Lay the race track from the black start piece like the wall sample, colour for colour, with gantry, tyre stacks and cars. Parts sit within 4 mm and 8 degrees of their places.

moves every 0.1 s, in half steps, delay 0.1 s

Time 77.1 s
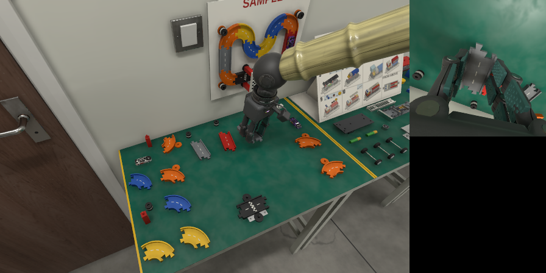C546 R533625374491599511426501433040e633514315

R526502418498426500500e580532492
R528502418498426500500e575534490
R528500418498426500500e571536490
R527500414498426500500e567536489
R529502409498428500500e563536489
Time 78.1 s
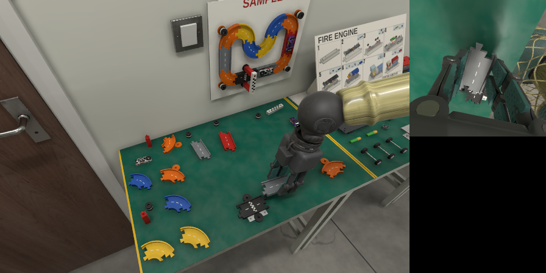C546 R546631333487599495536500407040e662530312

hold
R500500498500500500500
hold
hold
R502502496
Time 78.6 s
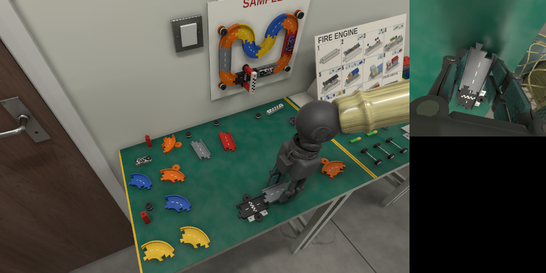C546 R546634332487599494539500408040e662530312

R502504494500500498500
R500506494
R498506498
R500506498
R500508500
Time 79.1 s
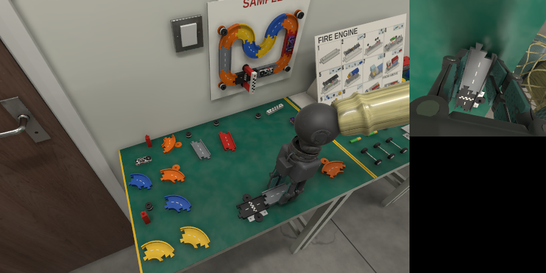C546 R546635331488599494539500408040e661530312

R500510500500500498500
R498510500
hold
hold
hold
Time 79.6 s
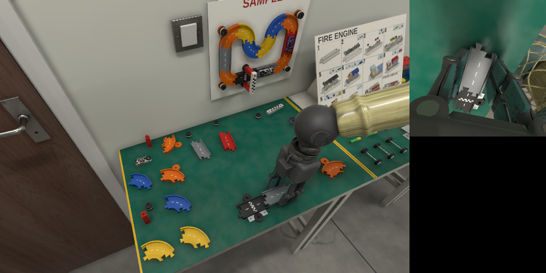C546 R546636331488599494539499408040e661530313

R500498500
R500494500500500498500
R498490500503500488500
R498490500505500482500
R496496500503498486500
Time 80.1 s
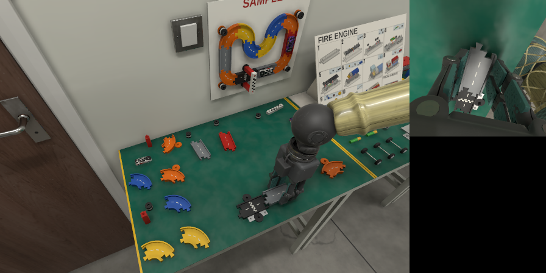C546 R546635331495600496539498408040e655526313

R500502500
R502508500
R498506498
R496504498
hold
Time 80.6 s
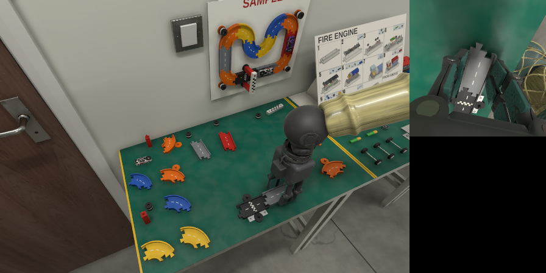C546 R546636331498600496540497408040e653525314

R498504498500500500500
R498504498
hold
R498502500
hold
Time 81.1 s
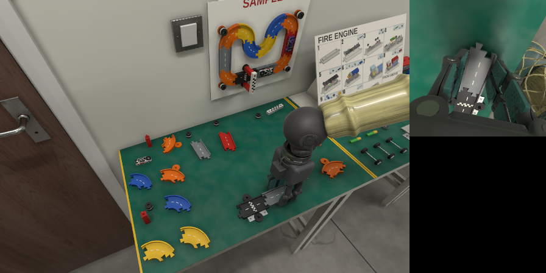C546 R546637331498600496539497408040e652525314

hold
R498504498e502508504
R498506498
R498506498
R498504498500500500510
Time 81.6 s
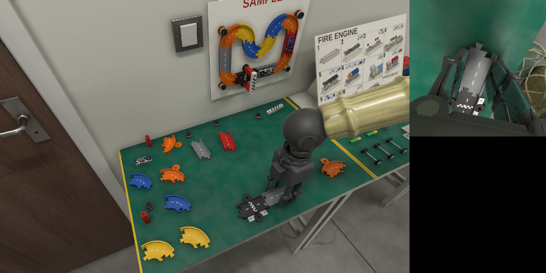C546 R546638331498600496540497408040e653526315

R498502498500500500509
hold
hold
R500496500
R500484500
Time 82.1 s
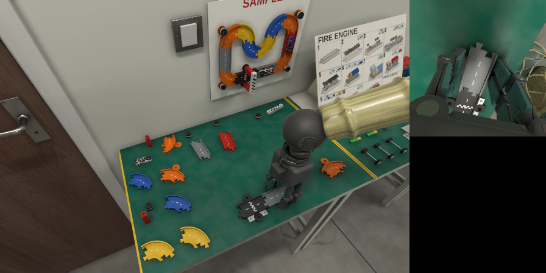C546 R546638331498600496540497408049e652526315

R502468500
R519458509500496500500
R542458521502492500504e552506472
R573474534502486498500e578524466
R596490547504482498500e589538461
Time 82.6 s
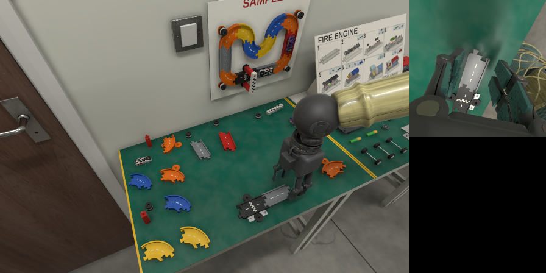C546 R555629335498600497545498411053e663527308

R604498550504478498500e593546455
R602500548504478498500e585546455
R592502543502482498500e571544460
R575504538502486498500e556536467
R554514526502490498500
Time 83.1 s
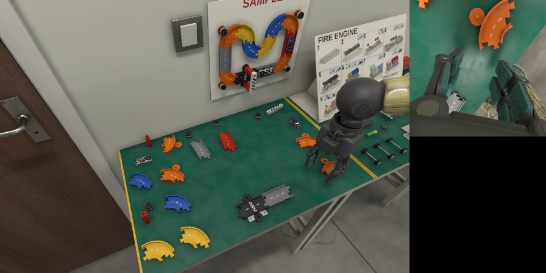C546 R580629347499600499560499420053e685539297

R531522516
R513516507502498498500
R504506502
hold
hold
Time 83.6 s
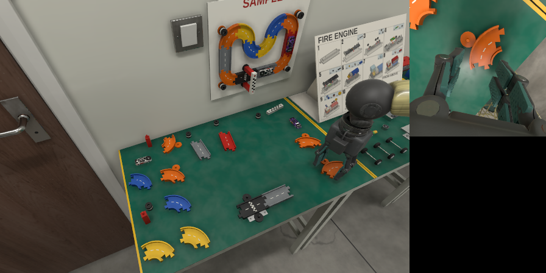C546 R585632349500600500562500421053e687542296

R502504500500502500500
R506510500500504500500
R506516500
R502520498
R498520498
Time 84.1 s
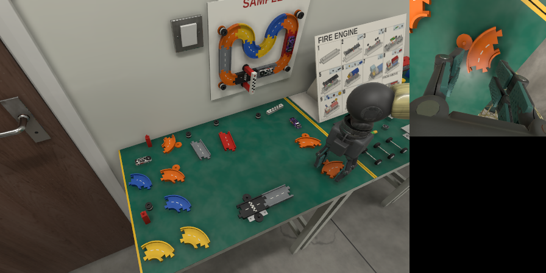C546 R586635349500600500560500420053e688543296

R498516500
R500508500
R500504500502500500484
hold
hold
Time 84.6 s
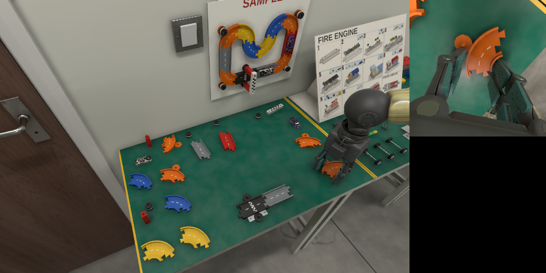C546 R586638349500600500560500420041e687543297

hold
R498496500500504500500
R498478498500518500500
R494462498500534500500e499482490
R486458497500550500500e488478497
R480466498500564498500e480468502
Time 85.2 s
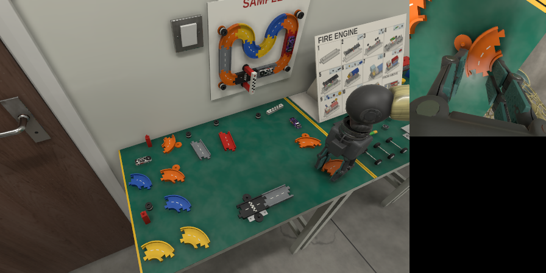C546 R585632349500600501545501411041e687540295

R474476498500568498500
R472482496500568500500
R469490494500570500500e468464507
R469492494500568500500e469468509
R470494496500568500500e465466509
